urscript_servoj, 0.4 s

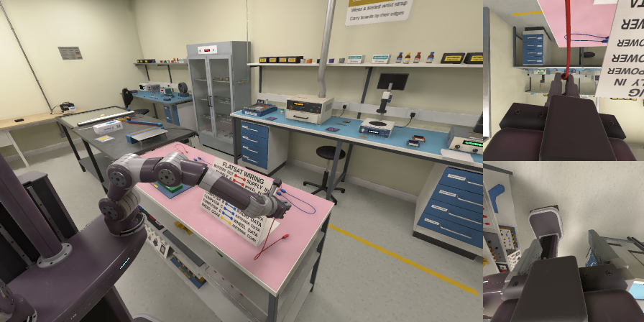R joints 19 -9 24 121 0 45 -19, 310 -273 217, 0 0 -100, 0 -100 0, 94. L joints 11 29 43 51 104 -44 96, 625 449 228, 38 76 -53, -84 53 14, 11. Torso joints 745. Base. Camera 688 -196 773, -32 82 -47, 94 34 -3
servoj([0.3286, -0.1628, 0.4204, 2.1072, -0.0011, 0.7778, -0.3280]) # right
rq_move(0) # right
servoj([0.1893, 0.5100, 0.7441, 0.8827, 1.8156, -0.7628, 1.6668]) # left
rq_move(224) # left
set_torso([0.745])
set_base([0.000, 0.000, 0.0000])

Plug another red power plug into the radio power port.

servoj([0.3291, -0.1633, 0.4205, 2.1077, -0.0002, 0.7769, -0.3291]) # right
servoj([0.1780, 0.3809, 0.6957, 0.9184, 1.7926, -0.8060, 1.6007]) # left
rq_move(255) # left
